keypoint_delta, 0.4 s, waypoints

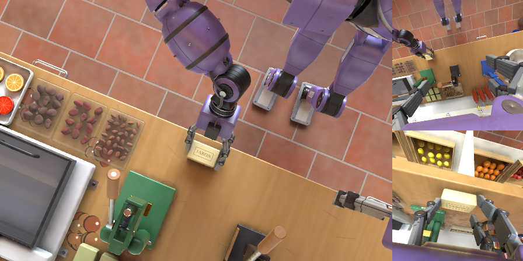R 27 1086 61, -23 79 -57, 93 0 -38, 79. L 274 598 -66, 0 100 0, 92 0 -38, 128. Camera 1124, 0 99 10, 100 0 0

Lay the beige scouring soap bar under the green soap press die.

R496491497509500496491500504 L500500500
